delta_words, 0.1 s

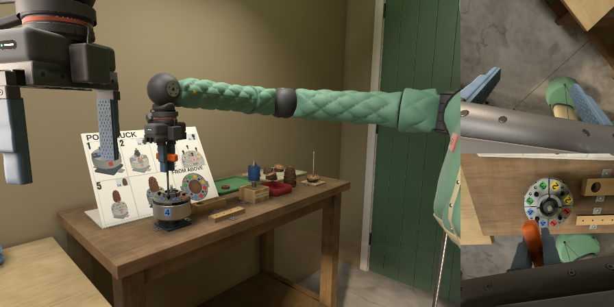R -175 168 841, 0 100 0, 59 0 81, 15. L -169 55 326, 0 100 0, 30 0 95, 110. Base. Camera 350, 0 16 99, 100 1 0

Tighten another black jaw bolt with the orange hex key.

R left 1 up 18 near 1 ccw 11 close 15 L right 0 B500500500
